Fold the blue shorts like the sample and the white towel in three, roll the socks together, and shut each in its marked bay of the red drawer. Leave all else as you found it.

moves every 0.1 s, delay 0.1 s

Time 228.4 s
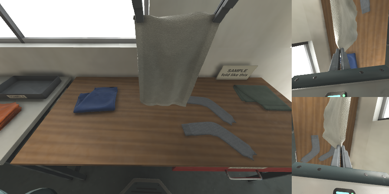C546 R552518351494591541507459591004e624495291 L493518354510591540500540408005e406481312 E502546

hold
R494501503 L494501503
R489503509 L488503509
R480506518 L479506517
R474508525501500500500 L472508524501499500500
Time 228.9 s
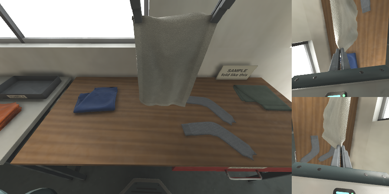C546 R550519354494591541507459591004e622495294 L490519356510591540499540408005e404483313 E502546

R470509529 L467509528
R469509530502499500500 L466510529502499500500
R470510530 L467510529
R471511530 L469510529502499500500
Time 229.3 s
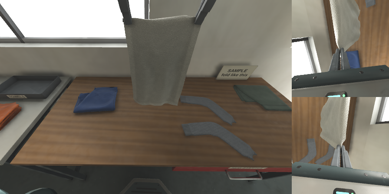C546 R540522364494591542507459591004e614495301 L480522366510591541500541409005e397488314 E502546

R473511531502500500500 L470510530
R474512532 L472511532502499500500
R477512534502499500500e474505520 L474513534
R479513536502499500500e475506519 L477513535502499500500
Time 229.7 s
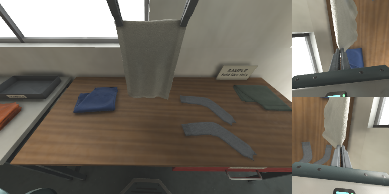C546 R531527377494590542506458590004e605496309 L470527379510590542501542409005e392494316 E502546

R485514537 L483514536
R490515538502500500500 L488515537502499500500e502513510
R495515539502500500500 L494516539
R499516541 L498515540502499500500
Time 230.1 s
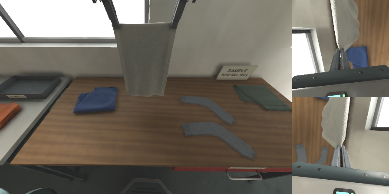C546 R527531388494590543506457590004e599499314 L467532390510590543501543410005e392499319 E502546

R501515541502500500500 L500515541
R502515541 L501515541502500500500
R502515540503500500500 L501515540503500500500
R502516540 L500515540
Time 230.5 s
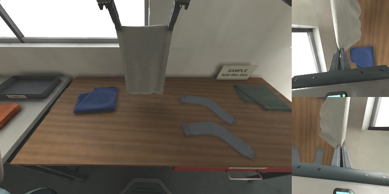C546 R527537402494589544506456590004e593503319 L467537404510589544501544410005e396503324 E502546

R502516540 L500516539
R502518538502500500500 L500518538502499501500
R502524532 L501524532
R501531523502500500500 L500530524
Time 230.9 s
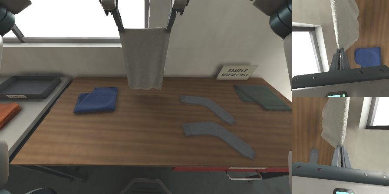C546 R528545416494589546506455589004e587509324 L467545418509589545502545411005e403508328 E502546

R501536512 L501536512
R501539501500500500500 L500539501500500500500
R501537488499500500500 L500538488499500499500e487517502
R501534477497500500500 L499534476498500499500
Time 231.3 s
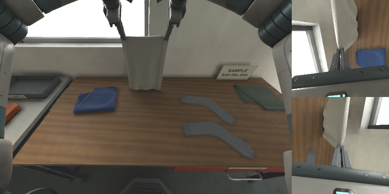C546 R528556417494589546506455589004e589515326 L467556419509589545501545411005e401514330 E502546

R500528467497500500500 L499528467497500500500
R500524461497499500500 L499524461497500500500
R500523460496499500500 L499524460496500500500
R501525460495499500500e517507495 L500525460495500500500
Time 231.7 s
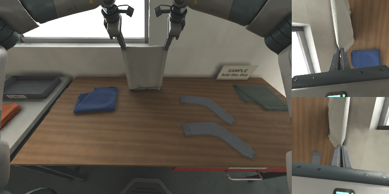C546 R528566407493590543506457590004e597519324 L467566408509590543502543410005e393516328 E502546

R500527462495500500500 L500527462495500500500
R500528462495500500500 L499528462495500500500
R500528462495500500500 L499528462495500500500
R500528462495499500500 L499528462495501500500
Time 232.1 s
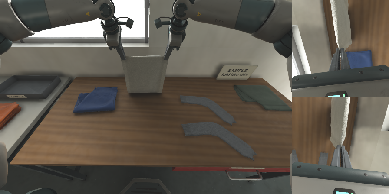C546 R527576393493592538506462592004e603521322 L467576395509592538501538408005e387520326 E502546

R500528462495499500500 L500528462495501500500
R501528463495499500500 L500529463495500500500e490509497
R500529463494499500500 L500529463494500500500
R500529464494500500500 L499529463494500500500
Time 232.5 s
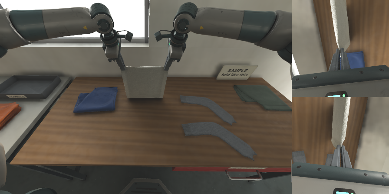C546 R527584383493594534505466594004e608524321 L466585384509594534501534406005e383523325 E502546

R500530463494500500500 L499529463494500500500
R500529464494500500500 L499529464494500500500
R500529463494499500500e507512499 L500529464494501500500
R501530464494499500500 L500529464494501500500
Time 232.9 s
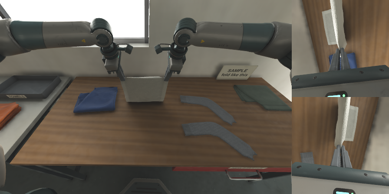C546 R527596370493596527505473596004e611529320 L466596371510596527500527404005e380527324 E502546

R500529463494499500500 L499529463494501500500
R500529463494500500500 L499530463494500501500
R500529463494500500500 L499529463494500501500
R500529463494499500500 L499529463494500500500e498514501
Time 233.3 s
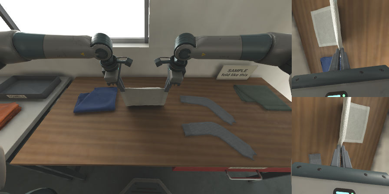C546 R526606358492597521505479598004e613533320 L466606359509597521499521402005e378531324 E502546

R500529464494499500500 L500528463494501500500e495513500
R500529463494499500500 L500528463494501500500e498513501
R500529463494500500500 L500529463494501500500e497515501
R500529463494500500500 L499529463494500500500
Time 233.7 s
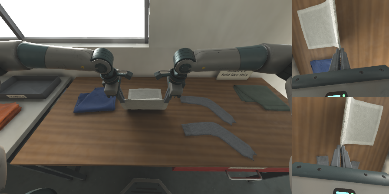C546 R526615348492598516504485599004e614539320 L465615349509598515499516401005e377536324 E502546

R500528463494500500500 L499528463494500500500
R500527464494499500500 L499528463494500500500
R500523468495499500500e500514501 L500523469495501500500
R500518475 L500518475
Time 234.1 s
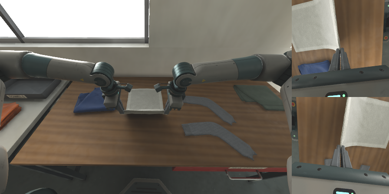C546 R526624336492599510503491600004e615545320 L465624338509599509498510400005e376542325 E502546

R500511484498500500500 L500510485498500500500
L500505491
R501501497499500500500
hold
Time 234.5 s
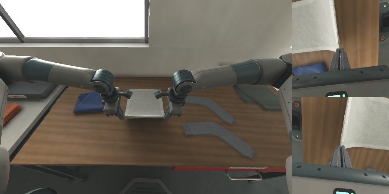C546 R526627332492599508503492600004e615546321 L465627334509599508498508400005e376544325 E502546

R501499499
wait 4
R500501494499500500500 L499501495498500501500
R500504489498500500500 L499504490497501501500
R500507482496500500500 L499507482495501501500
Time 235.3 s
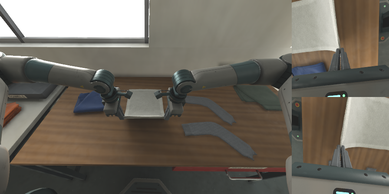C546 R526627332492599507503493600004e615546320 L465627333509599507498507400005e376544325 E502546

R500510476494499500500 L500509477495501500500
R500511472493499500500 L499510473494501500500e502507501
R500511470493499500500 L499511471493501500500e501506501
R499510470494500500500 L498510470493501501500
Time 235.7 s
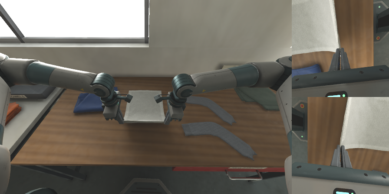C546 R525631324491600501503499600004e615550321 L465631326509600501497501400005e376547325 E502546

R499510470494500500500 L498510470493500501500
R499507475495500500500 L498508474494500500500
R499505480495499500500 L498505480
R499503487 L499503487497500500500
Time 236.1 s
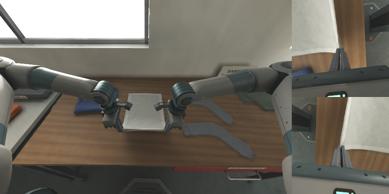C546 R525635316491599495503505600004e614554321 L464635317508599494497494400005e376550325 E502546

R500501493
hold
hold
hold
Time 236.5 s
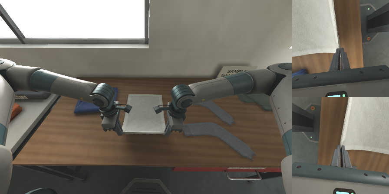C546 R525636313491599493502507600004e614555321 L464636315508599492497492400005e376551325 E502546

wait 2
R500502503 L499502503
R501506508501500500500 L500505507501500500500
R501509516 L500508515502500500500
R501509522502501500500e500502500 L500509522
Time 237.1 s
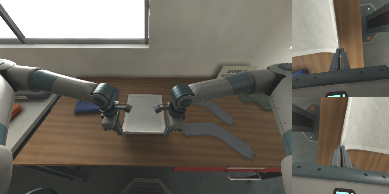C546 R525638316491599494502507600004e614556321 L464638317508599493497493400005e376552325 E502546

R501507527502501500500e500501500 L500507527503500500500
R501503529503501500500e498497501 L500504529503500500500
R501501530503500500500 L500501530503500500500
R501500531504500500500 L500500531503500500500
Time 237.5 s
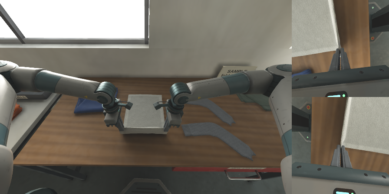C546 R525640324491600496503505600004e614556321 L464640326509600495497496400005e376553325 E502546

R501499531 L500498532503499500500
R501499531503500500500 L500499532503499500500e505496504
R501500531503500500500 L500500531504500500500
R501501531504500500500 L500502531504500500500
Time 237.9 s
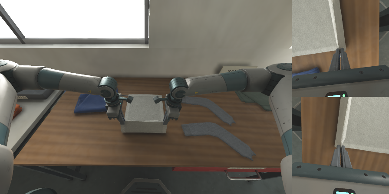C546 R525640335491600499503502600004e613555322 L464640336509600498497498400005e377551326 E502546

R501505530504501500500 L500505530504500500500
R501509529504501500500 L500508530504499500500
R501513528504501500500 L500512528504499500500
R501515527505500500500 L500515527505500500500
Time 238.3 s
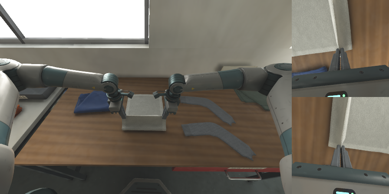C546 R526642345491600502503498600004e612556322 L465642346509600502497502400005e379553327 E502546

R501516526505500500500e494508503 L500517526505500501500
R501517526505500500500e491509504 L500518526505500501500
R501518525506501499500e491510504 L500518525506499500500
R501519524506501500500e492512503 L500518524506499500500
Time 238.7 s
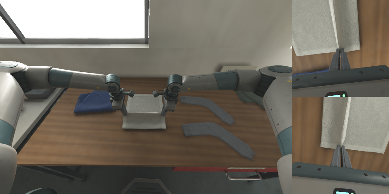C546 R526647354491599507504493600004e610559323 L465647355509599507497507400005e381556328 E502546

R501517519506501500500 L500517519506499500500
R501514514505500500500 L500514514505500500500
R501508508504500500500 L500509508504500500500
L500504503
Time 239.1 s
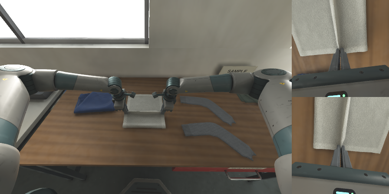C546 R526653360491599513504488599004e608562323 L465653361509599512498512401005e382560329 E502546

hold
hold
R500500499500500500538 L500499499500500500538
hold
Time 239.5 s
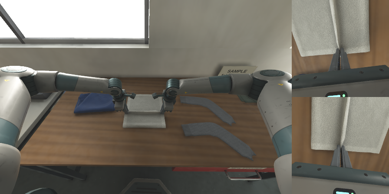C546 R526654361491599514504486599012e608563324 L465654362509599513498514401016e382560329 E502546

hold
hold
hold
hold
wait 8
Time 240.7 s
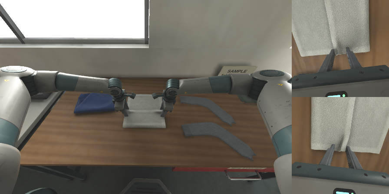C546 R526654361491599514504486599042e608563324 L465654362509599513498513401043e382560329 E502546

R502499499 L501499499
hold
hold
L501499499
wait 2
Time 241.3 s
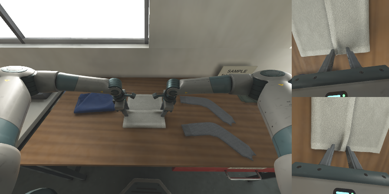C546 R527654361491599514504486599042e609563323 L465654362509599513498513401043e382560329 E502546

R500491500499500499500 L500492500500500501500
R499483502499500498500 L500484502499500502500
R498473509497500497500 L500473509497500503500e510482507
R498469516495499497500 L500469517495500503500e514479509
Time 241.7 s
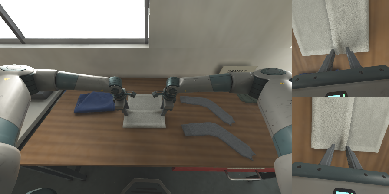C546 R526650362493599513504488599042e608560324 L465650363507599512498512401043e383557330 E502546

R499472528494499498500 L501472528494500502500e518481511
R499479536494499499500 L502479536494500501500
R500486541495500499500 L502486541495500501500
R500489543496500500500 L502489543496500500500
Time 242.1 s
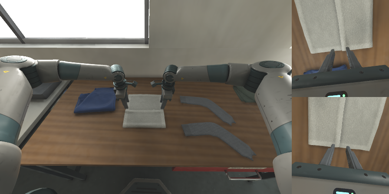C546 R526642372495600505503495600042e602555328 L466642374505600505498505400043e389552333 E502546

R500492544496500500500 L501491544496501500500
R500494544496500500500 L501494544496501500500
R500498544496500500500 L501498544496500500500
R500502544497500500500 L501503544497500500500
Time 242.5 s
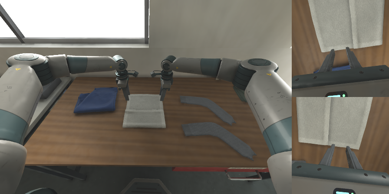C546 R526640387495600500503500600042e592556331 L466640389505600500497500400043e398553337 E502546

R500509544497500500500 L501509544497500500500
R501514541497500500500 L501513541497500500500
R501516533 L501515533
R501515524499500500500 L500514524499500501500
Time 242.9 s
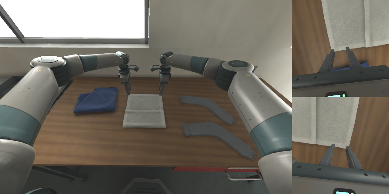C546 R527644401494600495503505600042e578561335 L467644403506600495497495400043e411558340 E502546

R501509514 L500509514
hold
hold
hold
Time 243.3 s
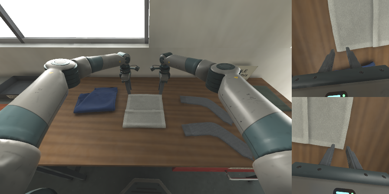C546 R527646405494600495503505600042e573563335 L467646407505600495497495400043e416560341 E502546

hold
R501509500 L501509500
R502518501500499499500 L501518502
R503526502 L502527502
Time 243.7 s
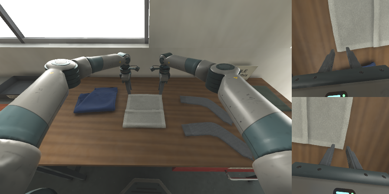C546 R527650406495600495502505600042e572564336 L467650407505600495497495400043e417562341 E502546

R504527502 L501527503500500499500
R503519501 L501519501
L501509500
R501501499
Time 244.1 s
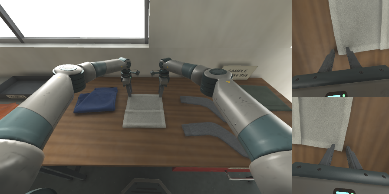C546 R528656406495600495502505600042e569569335 L467656408506600494497495400043e420566341 E502546

hold
hold
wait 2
R500499498
R500499497
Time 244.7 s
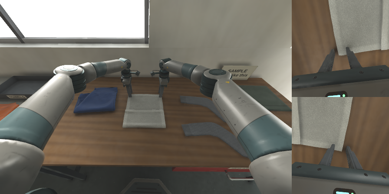C546 R528656406495600495502505600042e569569335 L467657408506600495497495400043e420567341 E502546

hold
hold
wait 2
R501500498 L500500498
R500501498 L500502498
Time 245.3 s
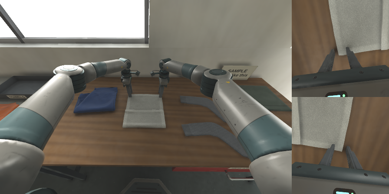C546 R528657406495600495502505600042e569569335 L467657408506600495497495400043e420567341 E502546

R500503498 L500504498
R500504498 L500504498
R500504498 L500504498
R500504498 L500504498
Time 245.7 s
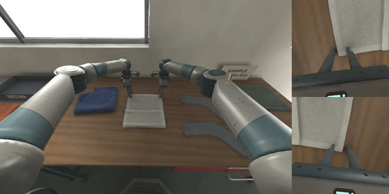C546 R528658406495600495502505600042e569570335 L467658408506600495497495400042e420567341 E502546

R500503498 L501504498
R500504498
R500503498
hold
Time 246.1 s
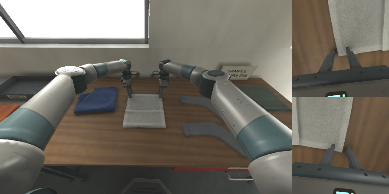C546 R528658407495600495502505600042e568570336 L467658408505600495497495400042e421568342 E502546

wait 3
R500502498
hold
hold
R500502497500500500460 L500503498500500500460
R500502496500500500460 L500503496500500500460
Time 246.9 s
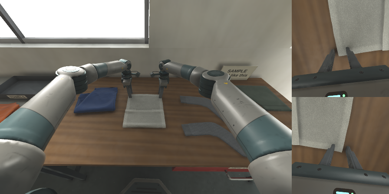C546 R528658407495600495502505600038e568570336 L467658408505600495497495400042e421568342 E502546

R501502496501500500490 L500503495501500500465
R502503495500500500495 L500504495
R501503494500500500500 L500503494
R501503493 L500503493
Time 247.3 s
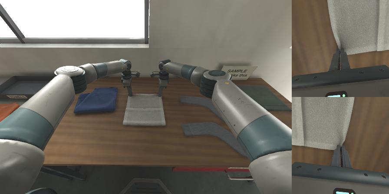C546 R528658406495600495502505600004e570570335 L468658408505600495497496400005e419567341 E502546

R501503493 L499503492
R501503492 L499503492
R501502492 L499503492
R501502492 L499503493
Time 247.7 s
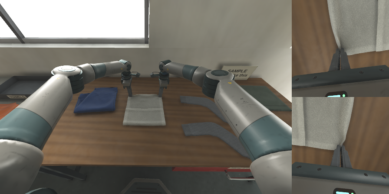C546 R528658404495600495502505600004e572569335 L468658406505600496497496400005e417567341 E502546

L500502494
R500503495 L500503495
R500503497
hold
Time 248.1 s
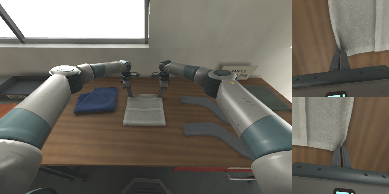C546 R528658403495600495502505600004e574569335 L468658405505600496497496400005e416567341 E502546

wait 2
R500498497 L499497497
R500492496501501500500 L499492496500500500500
R501483495502501500500 L499483494501499500500
R501475493503501501500 L499474493502499500500
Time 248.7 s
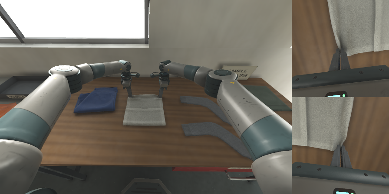C546 R528657402495600495502505600004e576568334 L467657404505600495497496400005e415565340 E502546

R501470491503501501500 L499469490503499500500
R500469488504500501500 L499469487503500500500
R500471486504500500500 L499471485504500500500
R500472484505500500500 L499473483504500500500
